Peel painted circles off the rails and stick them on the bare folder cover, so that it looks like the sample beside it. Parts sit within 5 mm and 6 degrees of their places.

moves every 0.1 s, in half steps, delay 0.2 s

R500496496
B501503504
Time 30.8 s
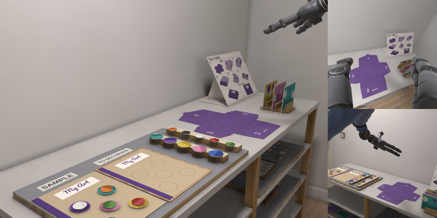C516 R621509588456550575585495553152t500408677i515590678m485590678e752417550

B502511513
B503522526
B505533539
B506543550
B506551560
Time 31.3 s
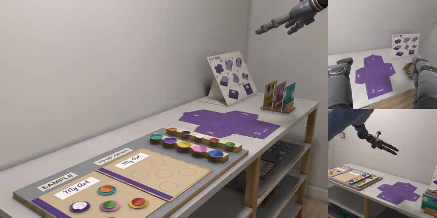C516 R607509581451550572582496558152t500408677i515590678m485590678e742417549

B507557568
B507562574
B507566578
B508566578
B508566579
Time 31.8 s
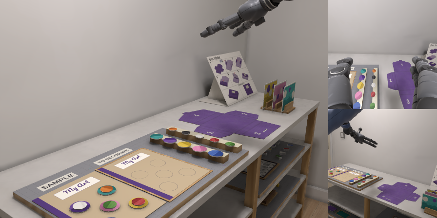C516 R544509536436550559566495575152t500408677i515590678m485590678e687416539

B507562574
B507557567
B507549558
B505540548
B504530536
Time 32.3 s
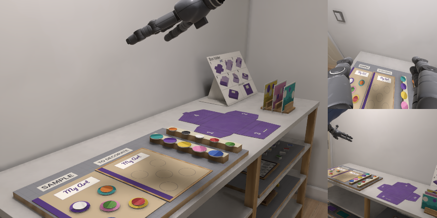C516 R489508471423550540544495590152t500408677i515590678m485590678e625417511

B503520523
B501509510
hold
hold
hold
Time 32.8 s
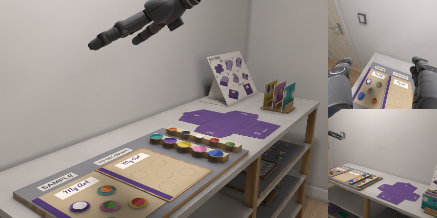C516 R474508445420550533535495593152t500408677i515590678m485590678e602418495

hold
hold
hold
hold
hold
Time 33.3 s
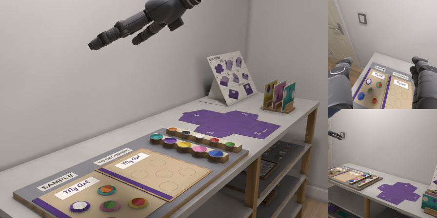C516 R474508445420550533535495594152t500408677i515590678m485590678e601417494

hold
hold
hold
hold
hold
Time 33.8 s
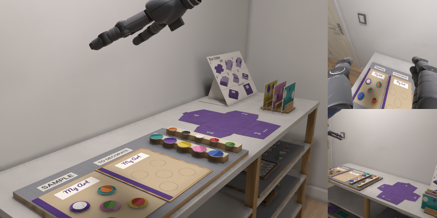C516 R474508445420550533535495594152t500408677i515590678m485590678e602417495

hold
hold
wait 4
R516508509498500495500t500508500i500492500m500492500
R532522521496500491500t500512500i500488500m500488500
R549536535494502486500t500511500i500489500m500489500
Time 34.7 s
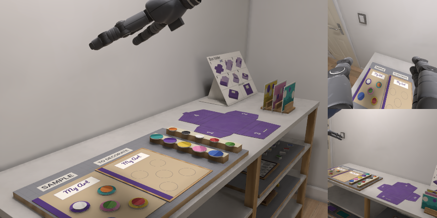C516 R474508445420550533535495594152t500408677i515590678m485590678e602417495

R558544545492502482500t500509499i500490499m500490499
R564550550491502479500t500507500i500489500m500489500
R567554552490502476500t500506500i500489500m500489500
R560550544492502477500t500506500i500488500m500488500
R549542535494502481500t500507500i500489500m500489500
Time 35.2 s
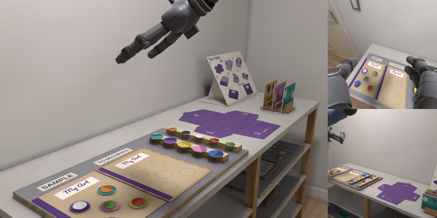C516 R486519456427562530535497594126t500424677i515573678m485573678e616436508

R544536533495504484500t500507500i500489500m500489500
R541534529495504484500t500508500i500488500m500488500
R538532527495502484500t500509500i500488500m500488500e537550515
R535530528496502486500t500509500i500488496m500488496e547508500
R539532530496502486500t500509500i500488490m500488490e558468486
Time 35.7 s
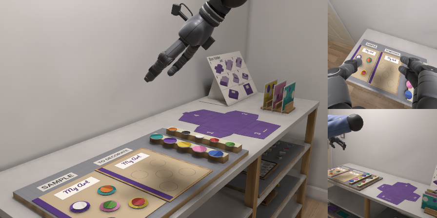C516 R500531466439575525536498593099t500434677i515556678m485556678e628460519

R551544536494502481500t500509500i500487483m500487483e566442474
R560554546492502477500t500509500i500496493m500496493e568452475
R564560550490502476500t500511493i500497492m500497492
R564564555490502476500t500512489i500498496m500498496
R563566552490502476500t500512484
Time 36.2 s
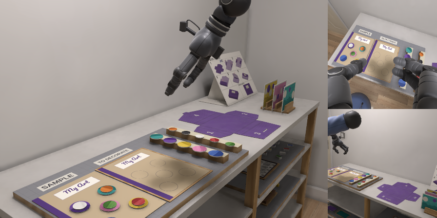C516 R512543476451585522536497593066t500448677i515536664m485536664e642453515

R562568549491504475500t500508493i500498498m500498498e521470486
R561570546491504475500t500502502i500498498m500498498e505470487
R558572545491502475500t500499501i500501500m500501500
R555574545490502476500t500501495i500501500m500501500
R553582544490502476500t500500498i500499500m500499500
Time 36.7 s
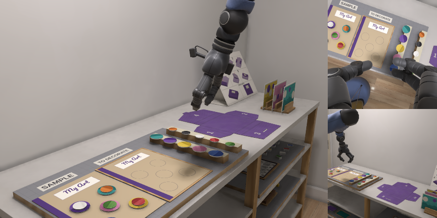C516 R528563490471595514538498593047t500463664i515533660m485533660e650447512

R549586540491502475500t500499498i500501500m500501500
R540586531491502475500t500500499i500500501m500500501
R528576520493502480500t500501497i500501500m500501500
R517558511494502486500t500501497
R510538503497500489500
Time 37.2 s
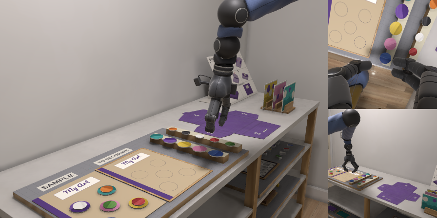C516 R541585501492600504539499592048t500463662i515534660m485534660e643452514

R504520500
R502508496501500498500
hold
hold
hold
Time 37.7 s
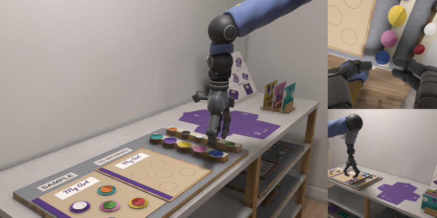C516 R544596503500600501539499592048t500464659i515534660m485534660e638459518

hold
hold
R502494496
R502492496
hold
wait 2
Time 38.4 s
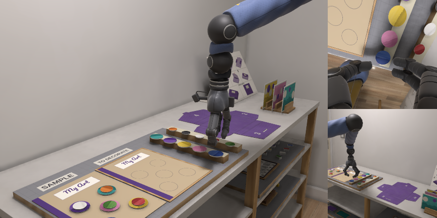C516 R544595503500600501539498592048t500464659i515534660m485534660e638459517

R504506497
R504518497
R503534499
R503544499
R504538497
R501524498
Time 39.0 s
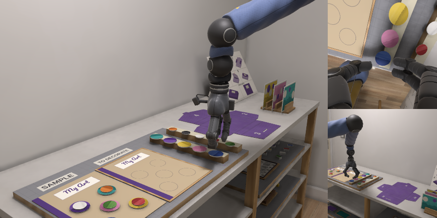C516 R544599503500600501539498592048t500464659i515534660m485534660e636461518

R501510498
R502504496
R502500496500500500500
hold
hold
